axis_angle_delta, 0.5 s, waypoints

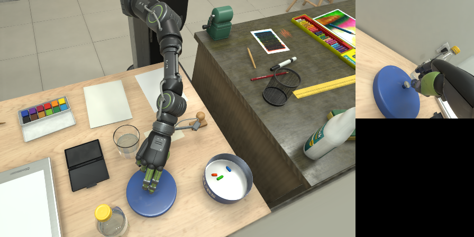R 727 -314 58, 24 -30 -92, 73 -58 37, 21, tips 20 59 107, 25 100 110, 6 93 113, -12 47 55, -25 46 51. Camera 941 -386 688, -49 29 -82, 41 91 8

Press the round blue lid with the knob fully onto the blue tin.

position: -0.1 0.1 -2.3; gripper: 2.2; thumb: -0.1 0.0 0.0; index: 0.0 0.0 0.0; middle: 0.0 0.5 0.1; ring: 0.0 0.0 0.0; little: -0.1 0.0 0.0
